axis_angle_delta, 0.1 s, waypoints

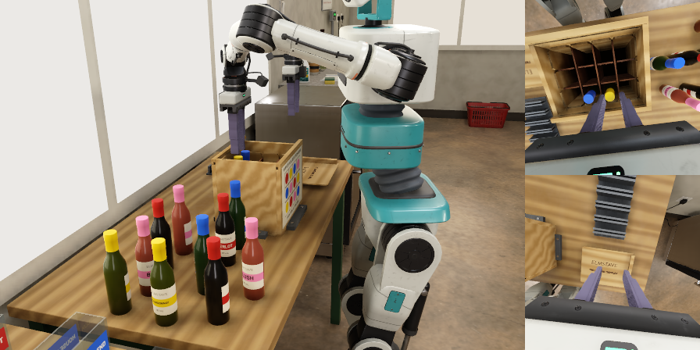R 267 -453 241, 0 0 -100, -26 -97 0, 50. L 432 -46 223, 0 0 -100, 26 97 0, 33. Base. Camera 284 1287 614, 6 -94 -34, -100 -5 -3

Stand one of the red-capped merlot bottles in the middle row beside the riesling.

right position: 0.0 0.0 0.0
left position: -0.1 1.4 1.6; rotation: -0.49 0.87 0.04 0.4; gripper: 3.6
base: 0.0 0.0 0.0
